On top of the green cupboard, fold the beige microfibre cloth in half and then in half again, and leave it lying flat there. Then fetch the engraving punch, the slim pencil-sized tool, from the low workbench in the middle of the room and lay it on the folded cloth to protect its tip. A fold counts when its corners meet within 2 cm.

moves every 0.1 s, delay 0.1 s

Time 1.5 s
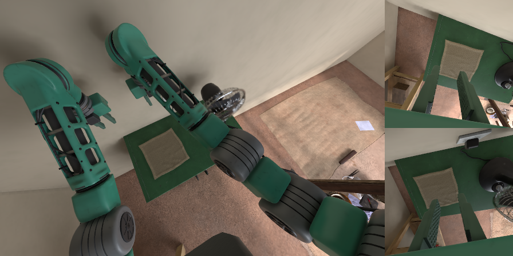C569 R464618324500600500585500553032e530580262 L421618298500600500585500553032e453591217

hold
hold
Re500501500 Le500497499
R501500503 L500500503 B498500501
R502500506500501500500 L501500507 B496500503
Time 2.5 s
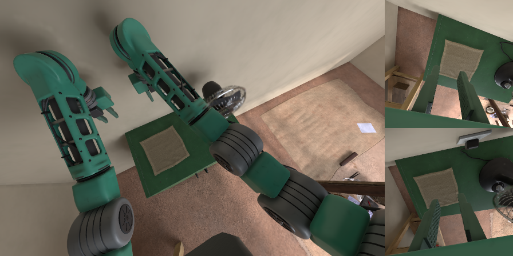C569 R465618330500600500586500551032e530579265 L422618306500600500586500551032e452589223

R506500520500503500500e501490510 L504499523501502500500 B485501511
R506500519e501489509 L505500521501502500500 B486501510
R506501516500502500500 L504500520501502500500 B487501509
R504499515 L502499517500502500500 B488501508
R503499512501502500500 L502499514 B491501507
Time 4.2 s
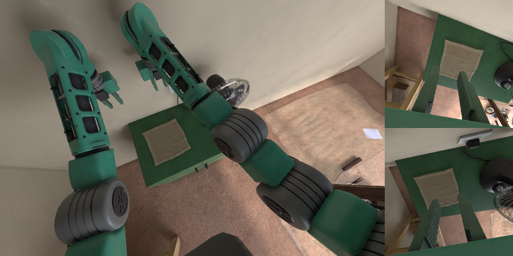C569 R469617342500600500589500546032e530571272 L424617320500600500589500547032e452578233

R500516500e500516500 L500516500e500516500
R500520500e500520500 L500520500e500519500
R500523500e500522500 L500523500e500522500
R500528500e500525500 L500527500e500525500
R500528500e500526500 L500527500e500526500
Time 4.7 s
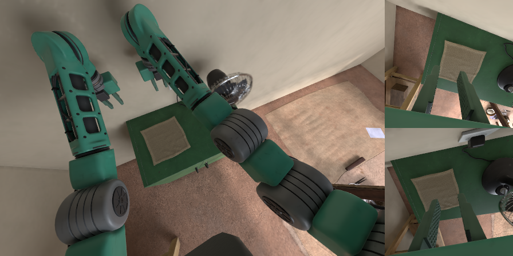C569 R469618342500600500589500547032e530571272 L424618320500600500589500547032e452578233

R500526499e500526500 L500526500e500526500
R500522500e500524500 L500523500e500524500
R500523500e500524500 L500523500e500523500
R500522500e500522500 L500522500e500522500
R500523500e500522500 L500523500e500522500
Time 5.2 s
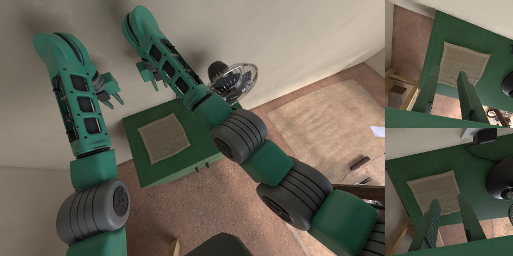C569 R469619342500600500589500546032e530571272 L424619320500600500589500547032e452578233

R500521500e500521500 L500520500e500521500
R500521500e500521500 L500521500e500521500
R500520500e500521500 L500520500e500521500
R500522500e500522500 L500522500e500522500
R500522500e500522500 L500522500e500522500
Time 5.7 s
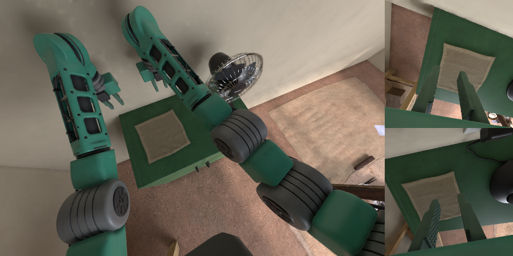C569 R469619342500600500589500546032e530571272 L424618320500600500589500547032e452578233

R500521500e500521500 L500521500e500521500
R500521500e500521500 L500521500e500521500
R500521500e500521500 L500521500e500521500
R500520500e500520500 L500520500e500520500
R500520500e500520500 L500520500e500520500
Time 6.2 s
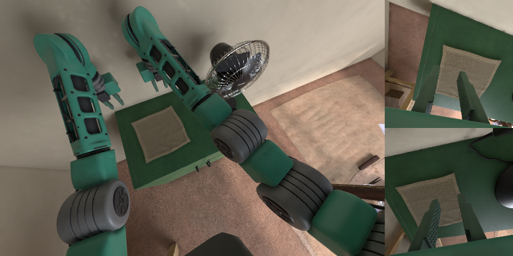C569 R469619342500600500589500546032e530572272 L424619320500600500589500547032e452579233

R500519500e500520500 L500519500e500520500
R500521500e500521500 L500521500e500521500
R500521500e500521500 L500521500e500521500
R500521500e500521500 L500521500e500521500
R500520500e500521500 L500521500e500521500
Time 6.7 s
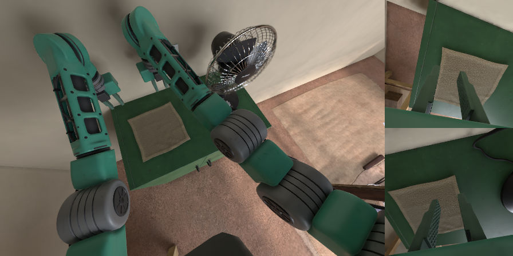C569 R469619342500600500589500546032e530572272 L424619320500600500589500547032e452579233

R500520500e500520500 L500521500e500521500
R500521500e500520500 L500521500e500521500
R500521500e500521500 L500521500e500521500
R500520500e500521500 L500520500e500520500
R500520500e500521500 L500520500e500520500
